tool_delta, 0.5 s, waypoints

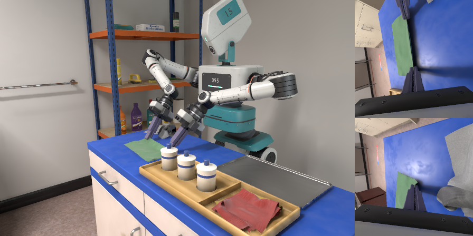R -144 383 1175, -43 78 -45, 66 61 43, 2. L -38 383 1013, -61 77 -16, 66 61 43, 2. Base. Camera 404, 0 24 97, 100 1 0

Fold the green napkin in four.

R500494499501500500516 L501494499501500500516 B500500500
